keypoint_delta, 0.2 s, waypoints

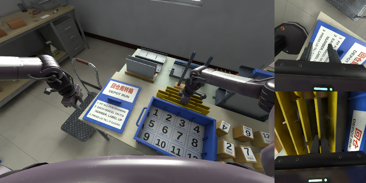R 316 683 395, 0 100 0, -42 0 -91, 4. L -324 551 303, 0 100 0, 0 0 100, 40. Base. Head 0 54. Camera 1513, 0 81 58, 100 0 0

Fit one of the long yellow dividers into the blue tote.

R501472500496500497500500505 L500500499 B500499500
